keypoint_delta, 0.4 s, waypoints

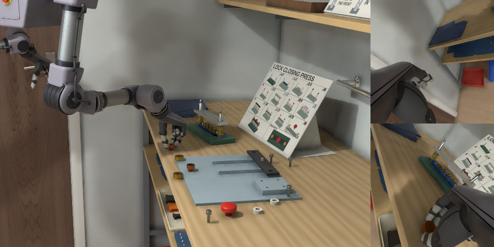R -45 564 1755, 2 100 2, 67 -3 74, 20, tips 15 28 125, 22 64 126, 5 63 126, -11 40 66, -27 38 59. L -562 415 2057, 0 100 0, -61 0 -79, 96, tips 15 12 123, 26 -105 124, 5 -106 125, -16 -106 122, -40 -102 103. Base. Camera 589, 0 27 96, 100 -1 0

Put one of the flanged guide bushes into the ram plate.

R500498501512500513488501487t503528490i499487496m500487494r500500495l500500496 L500500500t500500500 B500500500
